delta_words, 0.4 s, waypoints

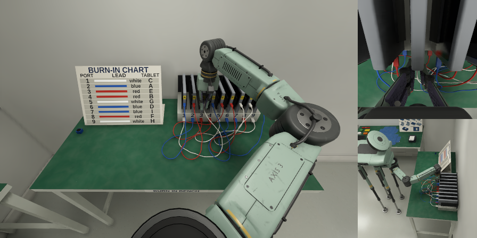R 120 413 535, 0 100 0, 100 0 1, 11. Base. Head 0 43. Camera 1353, 0 69 73, 100 0 0

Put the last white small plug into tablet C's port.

R right 1 away 11 tipaway 1 close 11 B500500500
